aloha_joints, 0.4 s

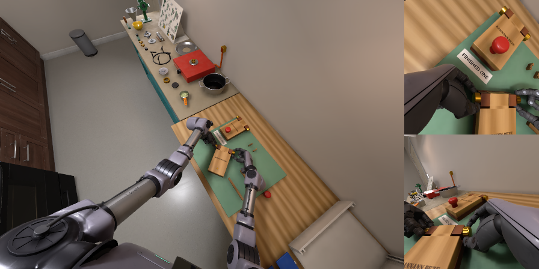R joints 5 -7 79 47 -36 -6, 541 -66 901, 21 74 -64, 98 -16 13, 11, tips 15 28 125, 22 64 126, 5 43 74, -11 40 66, -27 38 59. L joints 33 -7 48 25 -78 40, 544 68 901, -43 -74 -51, -64 -15 76, 11, tips 15 -28 125, 22 -64 126, 5 -43 74, -11 -40 66, -27 -38 60. Torso joints 708. Base. Camera 218 23 1720, 40 17 -90, 38 -92 0
[0.575, -0.122, 0.842, 0.430, -1.362, 0.691, 0.11, 0.015, -0.028, 0.125, 0.022, -0.064, 0.126, 0.005, -0.043, 0.074, -0.011, -0.040, 0.066, -0.027, -0.038, 0.060, 0.080, -0.131, 1.381, 0.815, -0.632, -0.105, 0.11, 0.015, 0.028, 0.125, 0.022, 0.064, 0.126, 0.005, 0.043, 0.074, -0.011, 0.040, 0.066, -0.027, 0.038, 0.059, 0.708, 0.000, 0.000, 0.000]

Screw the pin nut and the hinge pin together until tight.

[0.190, -0.145, 1.333, 0.526, -0.910, 0.296, 0.00, 0.016, -0.042, 0.120, 0.021, -0.050, 0.121, 0.005, -0.043, 0.070, -0.011, -0.040, 0.061, -0.027, -0.038, 0.056, 0.291, -0.151, 1.242, 0.431, -1.105, 0.501, 0.00, 0.017, 0.048, 0.118, 0.021, 0.046, 0.119, 0.005, 0.043, 0.069, -0.011, 0.040, 0.061, -0.027, 0.038, 0.056, 0.708, 0.000, 0.000, 0.000]
